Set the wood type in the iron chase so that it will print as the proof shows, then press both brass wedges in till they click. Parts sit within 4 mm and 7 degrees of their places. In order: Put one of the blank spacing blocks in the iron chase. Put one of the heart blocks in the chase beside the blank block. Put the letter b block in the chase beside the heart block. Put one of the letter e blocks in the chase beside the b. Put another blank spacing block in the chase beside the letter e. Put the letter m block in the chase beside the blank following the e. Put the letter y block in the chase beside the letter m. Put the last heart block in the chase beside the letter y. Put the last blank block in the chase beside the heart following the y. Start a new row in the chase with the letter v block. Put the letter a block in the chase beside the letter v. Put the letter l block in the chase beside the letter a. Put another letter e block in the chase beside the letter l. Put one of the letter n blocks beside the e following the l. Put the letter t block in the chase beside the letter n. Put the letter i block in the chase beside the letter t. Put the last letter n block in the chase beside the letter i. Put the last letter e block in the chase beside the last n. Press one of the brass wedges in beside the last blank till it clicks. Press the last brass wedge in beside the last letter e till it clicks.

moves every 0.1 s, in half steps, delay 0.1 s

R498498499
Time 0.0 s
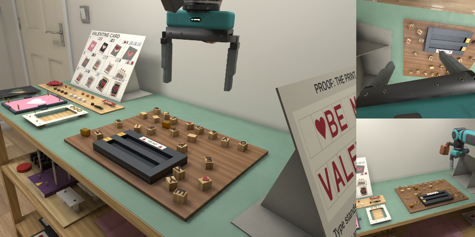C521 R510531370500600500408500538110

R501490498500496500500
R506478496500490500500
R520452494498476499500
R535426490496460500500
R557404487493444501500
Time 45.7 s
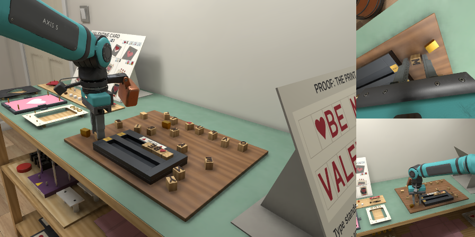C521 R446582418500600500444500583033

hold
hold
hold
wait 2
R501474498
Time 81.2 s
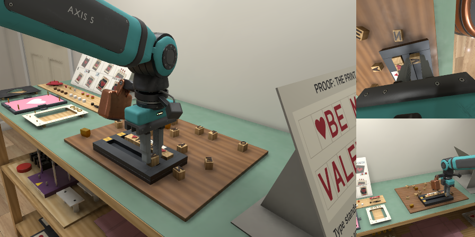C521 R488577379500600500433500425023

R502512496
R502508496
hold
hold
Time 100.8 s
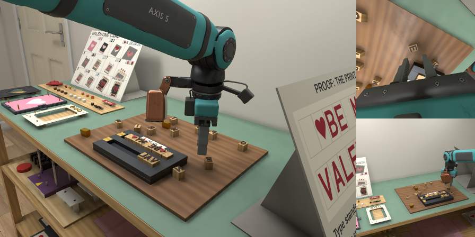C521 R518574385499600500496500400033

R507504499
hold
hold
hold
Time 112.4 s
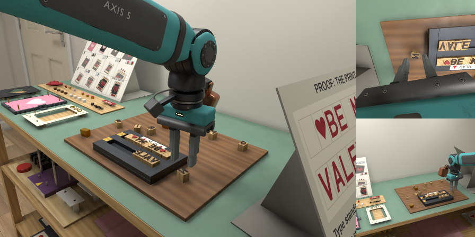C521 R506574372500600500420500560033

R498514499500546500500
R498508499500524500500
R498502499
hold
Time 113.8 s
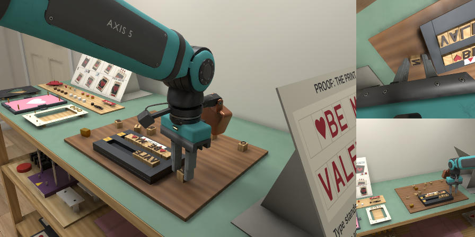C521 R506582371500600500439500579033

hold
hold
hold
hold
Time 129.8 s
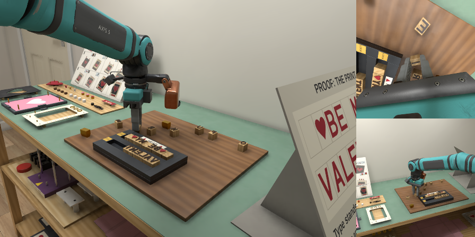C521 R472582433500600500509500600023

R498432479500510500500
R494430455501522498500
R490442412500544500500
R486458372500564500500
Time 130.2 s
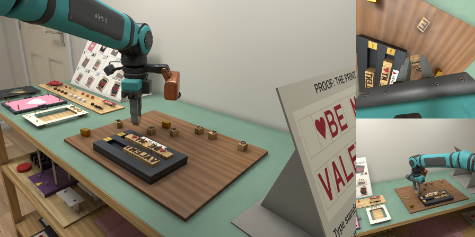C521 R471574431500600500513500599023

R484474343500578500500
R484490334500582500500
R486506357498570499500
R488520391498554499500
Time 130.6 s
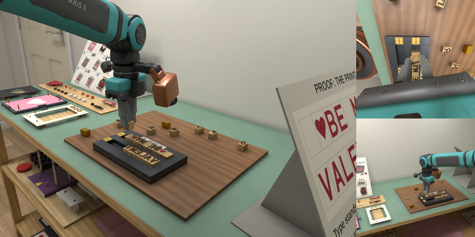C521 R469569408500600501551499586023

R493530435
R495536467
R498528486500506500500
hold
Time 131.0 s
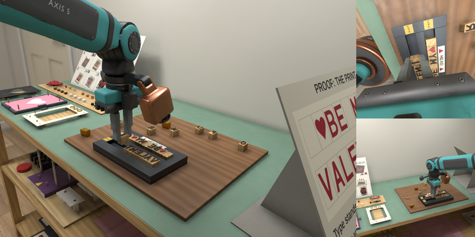C521 R468574397501600500566500575023

hold
hold
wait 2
R501500498
R501504498500498500500
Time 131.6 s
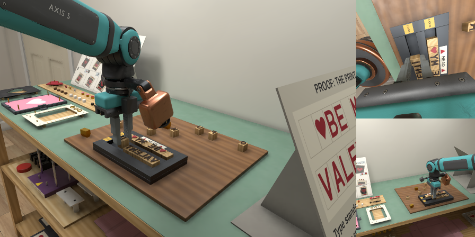C521 R468575397500600500566499575023

R502510496
R502512496
R502514496
R501514498
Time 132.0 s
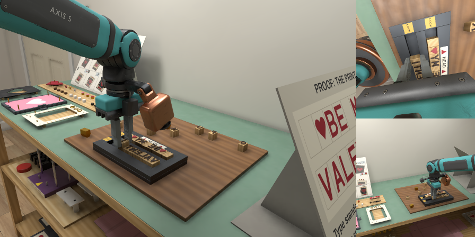C521 R468577397500600500566500575023

R501512498
R502510496
hold
hold
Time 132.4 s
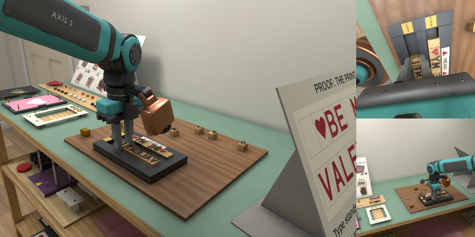C521 R469579396500600500566500575023

hold
hold
R501498498500500500510
hold
hold
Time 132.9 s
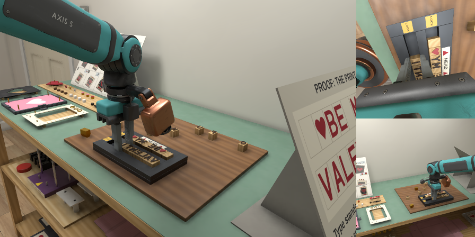C521 R469580396500600500566500575032

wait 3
R499482497
R500466500
R511456509500502500500
R527456528500504500500
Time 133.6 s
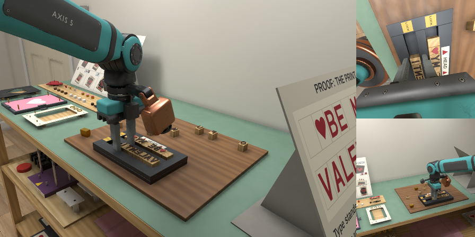C521 R469578396500600500566500575033

R556464556500510500500
R581474583500512500500
R600482603500516500500
R608492614500516500500
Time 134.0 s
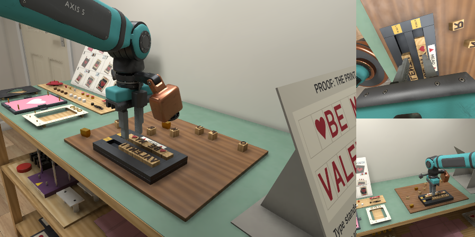C521 R473573401500600500568500574033

R612498615500518500500
R609506612500516500500
R590520592500514500500
R567532570501510498500
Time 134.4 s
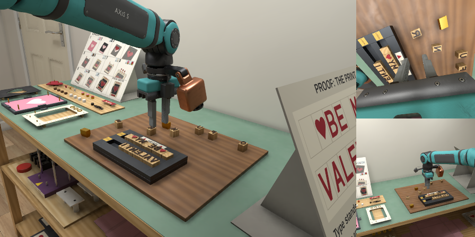C521 R491572420500600499574500567033

R539530540
R519518520503504499500
hold
hold
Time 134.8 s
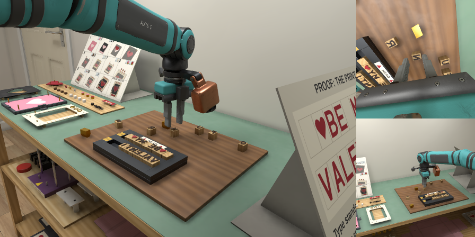C521 R500576428500600499577500564033

hold
R498498499
R498500499
R498512499
R496524498
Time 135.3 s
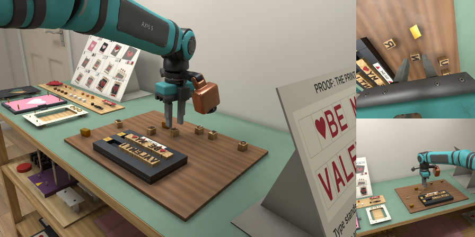C521 R500576429500600500578500563033

R497530497
R499528497
R499518497
hold
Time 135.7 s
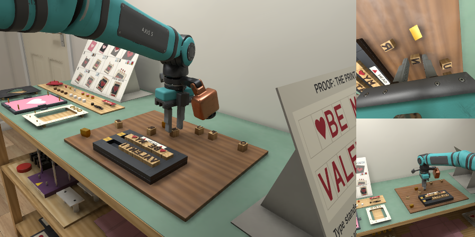C521 R500581429500600500578500563033

hold
R498498499500500500467
hold
hold
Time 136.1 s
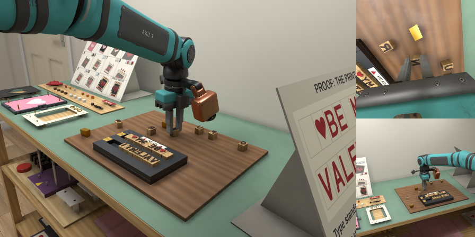C521 R500582429500600500578500563023

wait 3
R498472499
R497448497
R484430486
R467428472500496500500
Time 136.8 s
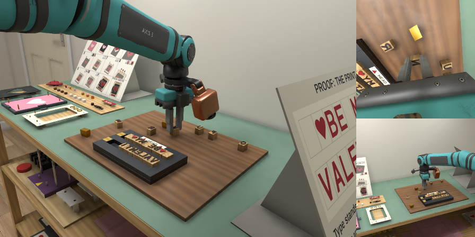C521 R500580429500600500578500563023

R436440448500492500500
R407454424500488500500
R385470405500486500500
R376484397500484500500
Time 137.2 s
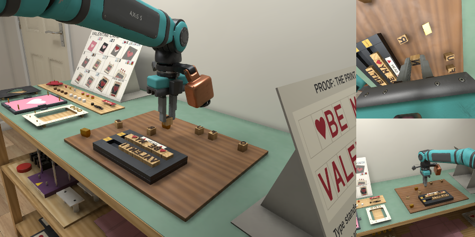C521 R493570423500600500576500565023

R372494395500482500500
R376504397500482500500
R396514415500486500500
R422524435499490502500
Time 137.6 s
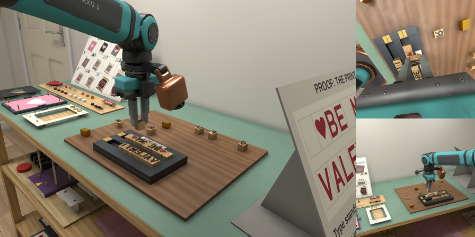C521 R475569408501600501570499572023

R454532461
R476536480
R492526490
hold
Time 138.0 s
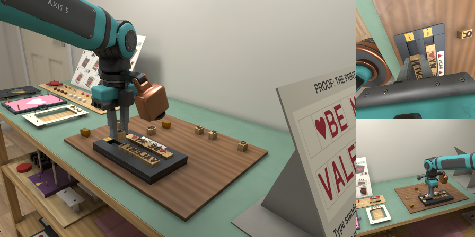C521 R465573400500600500567500575023

R499504497
hold
hold
hold
R501502498
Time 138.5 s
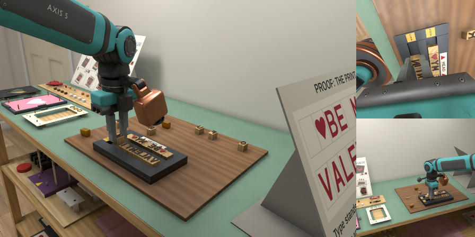C521 R464575400500600500567500575023

R503506497
R503510497
R502514496
R502514496
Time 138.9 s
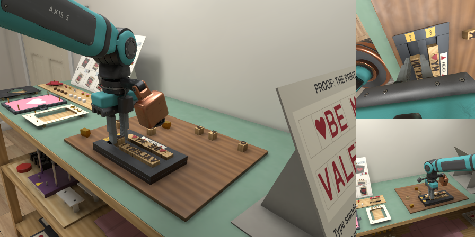C521 R465576400500600500567500575023

R500514496501498498500
R502512496
R502510496
R503506497500500500500
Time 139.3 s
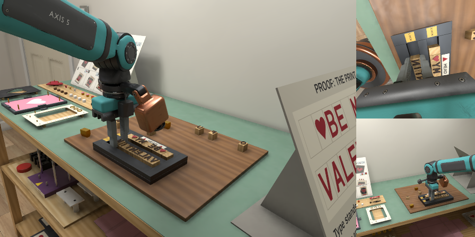C521 R465579399500600500566500575023

R502502496
hold
hold
hold
R501498498500500500510
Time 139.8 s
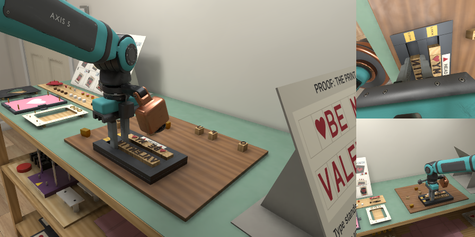C521 R465580399500600500566500575023

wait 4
R499498497
hold
hold
R499482497
R499466502500498500500
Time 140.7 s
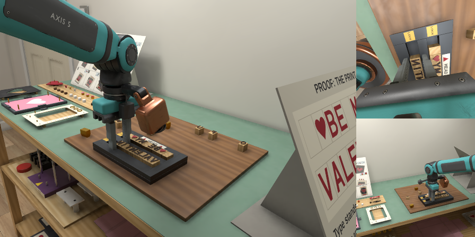C521 R466580399500600500566500575033

R495456515500486500500
R490456537500468500500
R480464572500436500500
R473474606500406500500
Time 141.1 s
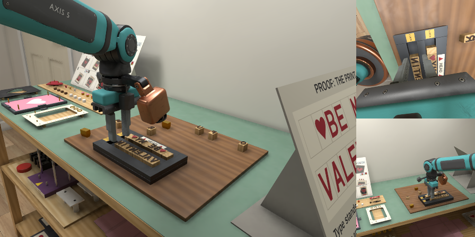C521 R465574402500600500560500580033

R466484632500384500500
R463492644500372500500
R460498649500368500500
R460506644500372500500
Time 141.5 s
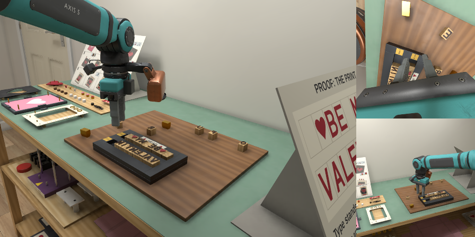C521 R460572421500600499506501600033

R466520621502392501500
R474532589502420501500
R486528551502452501500
R494518523
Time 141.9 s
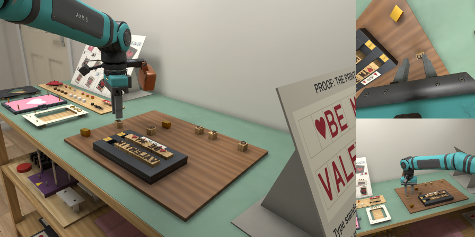C521 R455575439500600499453501588033

R498506508
hold
hold
hold
R501512498502498501500
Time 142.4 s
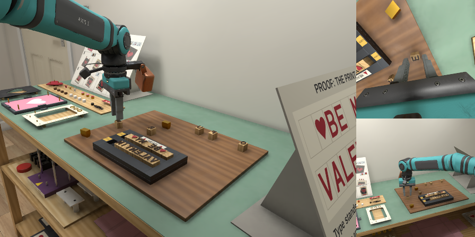C521 R455576441500600500447500585033

R502524496
R502532496
R502528496500498500500
R501518498
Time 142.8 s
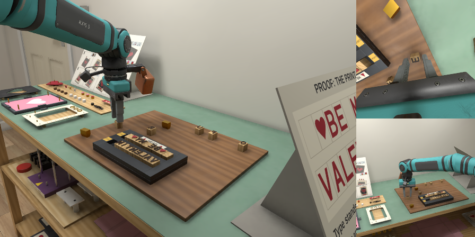C521 R455579441500600500446500584033

hold
hold
R499498497500500500467
hold
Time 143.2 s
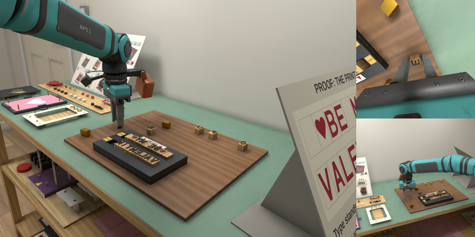C521 R455582441500600500446500584033

hold
hold
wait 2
R501474498
R500450496500502500500
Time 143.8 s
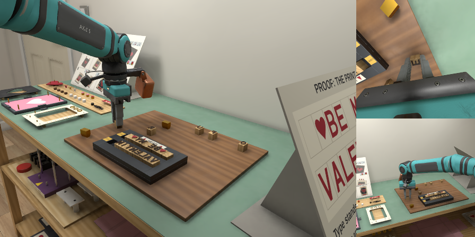C521 R455582441500600500446500584023

R503432484500516500500
R505430465500534500500
R512442431500566500500
R517456400500594500500
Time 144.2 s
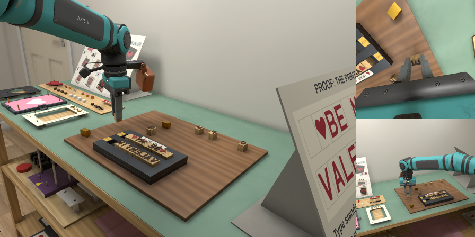C521 R455574439500600500451500587023

R520470375500616500500
R521484364500628500500
R521494362500632500500
R522502365498630499500
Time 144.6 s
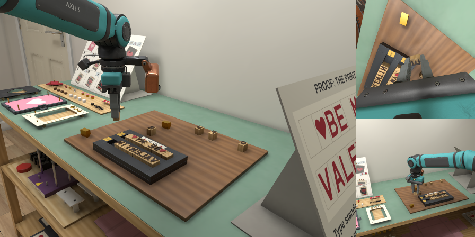C521 R458569424500600501501499600023

R519512388498608499500
R514522416498580499500
R507532451498548499500
R503536475
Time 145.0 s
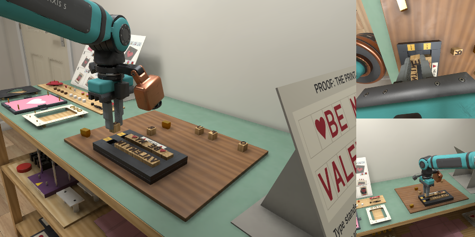C521 R461570406500600501558500582023

R501528487
hold
hold
hold
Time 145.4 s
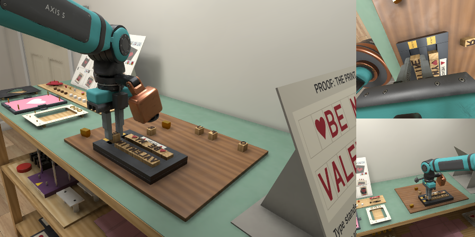C521 R461575403500600500566500575023

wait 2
R501500498
R501504498500498500500
R502508496
R502512496
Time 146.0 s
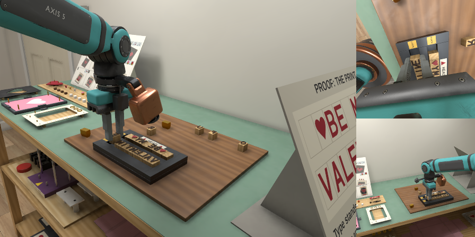C521 R461576403500600500566500575023

R502514496
R501514498
R502514496
R502510496
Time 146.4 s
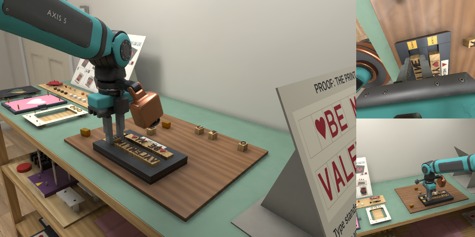C521 R462578402500600500565500576023

R503506495
hold
hold
hold
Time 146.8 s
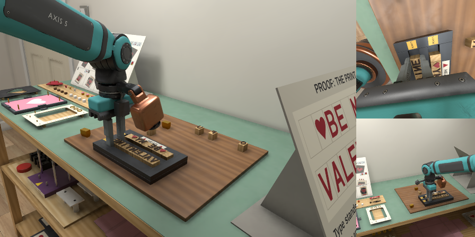C521 R462580402500600500565500576023

hold
R501498498500500500510
hold
hold
hold
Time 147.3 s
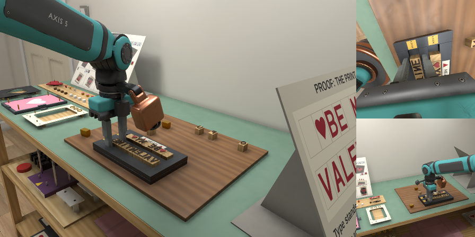C521 R462580402500600500565500576033

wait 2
R498482499
R500466500502496501500
R508454510502484501500
R521454527500466500500
R545462556500436500500
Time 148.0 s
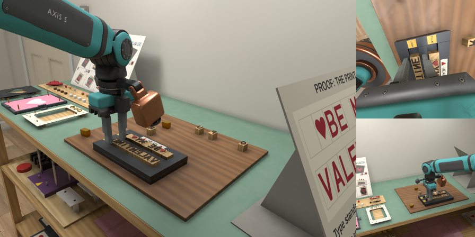C521 R462576402500600500564500577033

R563472584500406500500
R578482602500384500500
R586488610500372500500
R589494613500368500500
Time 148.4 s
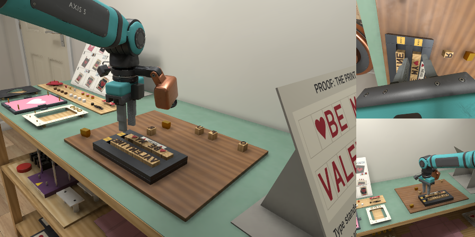C521 R470572412500600500529500596033

R591496614501368498500
R591502614503366499500
R588508611503370499500
R575522592502392501500
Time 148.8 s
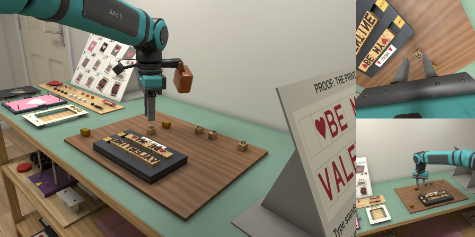C521 R484571430500600499462501593033

R554534569500420500500
R532530541500452500500
R515518520
hold
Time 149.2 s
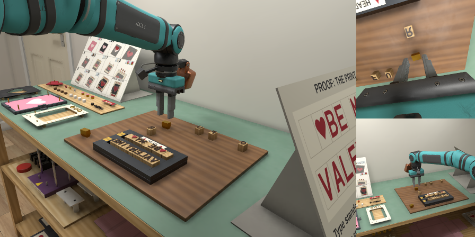C521 R493575441500600499425500566033

hold
hold
hold
R499514497
R499526497500498500500
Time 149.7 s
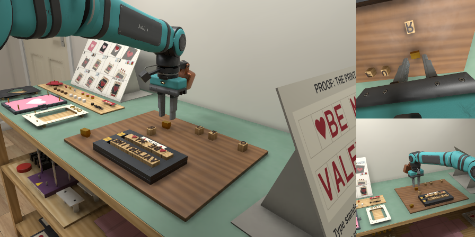C521 R494576443500600500420500560033

R499534497
R499528497
R498518499
hold
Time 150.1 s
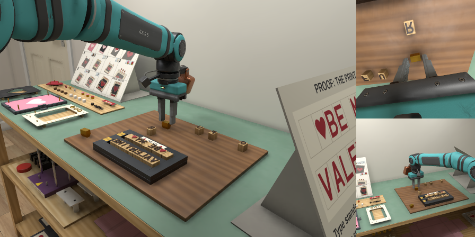C521 R494581443500600499420500560033

hold
R499498497502500501467
hold
hold
